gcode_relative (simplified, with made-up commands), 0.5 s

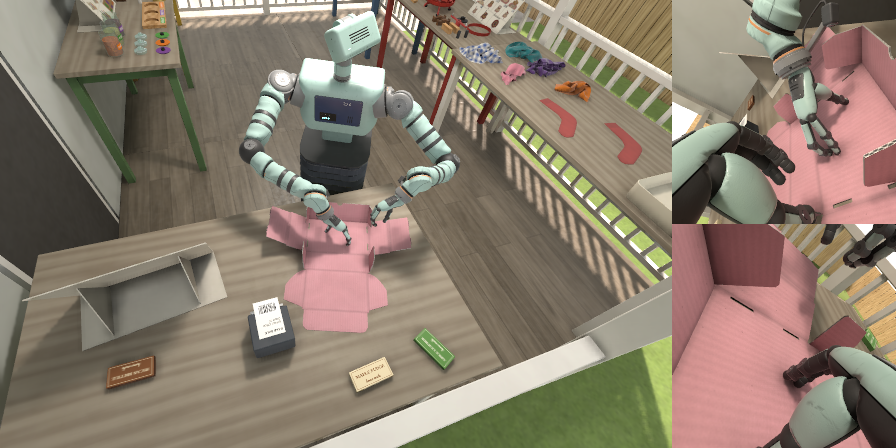R 526 68 812, 1 1 -100, 40 92 1, 81, tips 12 -9 104, 17 87 105, 2 90 104. L 512 211 921, 20 -7 -98, -49 86 -16, 31, tips 13 -18 105, 18 -62 106, 3 -61 105. Base. Camera 1263 75 1839, -61 -2 -79, -12 99 7

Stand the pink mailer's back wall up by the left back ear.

T2 G91 G1 X73.2 Y-1.7 Z-9.0 A8.7 B-6.2 C-14.2 S10.8
T2 M100 (thumb) 0.6 -23.9 -4.4
T2 M100 (index) -1.3 16.1 -3.2
T2 M100 (middle) 0.0 11.4 -2.1
